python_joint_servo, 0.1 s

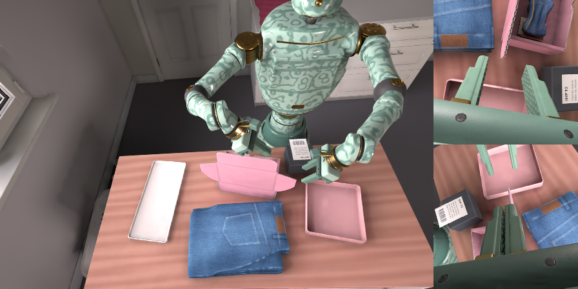R joints 82 45 -45 84 -108 106 -73, 564 -203 363, 14 69 -70, 98 -22 -1, 2. L joints 98 0 -83 43 -97 95 -89, 591 -64 257, -11 -49 -86, -98 20 1, 41. Torso joints 314. Base. Camera 1020 -289 1038, -58 -9 -81, -2 100 -9
right.servo_j([1.432, 0.786, -0.790, 1.466, -1.893, 1.855, -1.266])
right.gripper.move(0.002)
left.servo_j([1.712, -0.004, -1.457, 0.744, -1.694, 1.658, -1.553])
left.gripper.move(0.041)
torso.move(0.314)
base.move(0.000, 0.000, 0.000)

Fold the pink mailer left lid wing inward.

right.servo_j([1.432, 0.787, -0.790, 1.465, -1.893, 1.856, -1.268])
right.gripper.move(0.006)
left.servo_j([1.697, -0.029, -1.461, 0.714, -1.694, 1.647, -1.568])
left.gripper.move(0.035)
